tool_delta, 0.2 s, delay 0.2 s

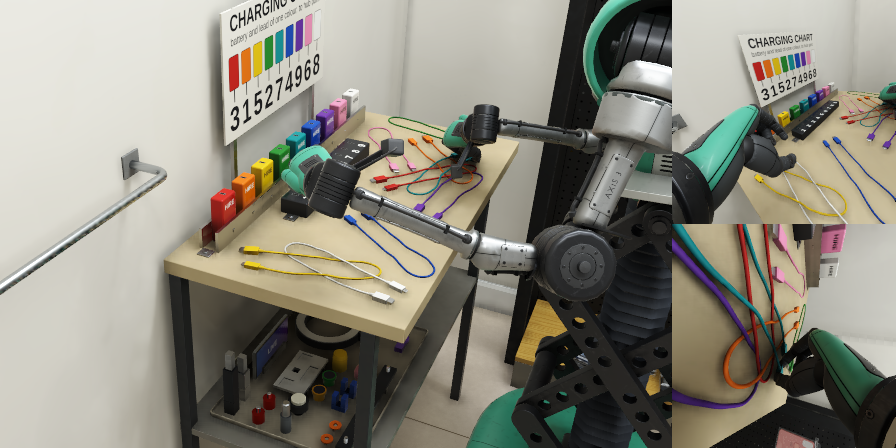R 323 731 1589, 50 69 52, -72 0 69, 2, tips 15 35 124, 15 60 127, 6 44 70, -10 40 62, -21 40 56. L 11 581 1122, 20 79 59, 53 42 -74, 14, tips 15 -26 125, 15 -67 125, 6 -44 75, -10 -40 66, -22 -39 59. Base. Camera 744, 2 50 87, 100 -4 0

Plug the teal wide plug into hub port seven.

R484500486501500500498t501512496i503484494m501500496r500500496l500500497 L500500500500500500501t500501499i500500500m500500500r500499500l500500500 B500500500
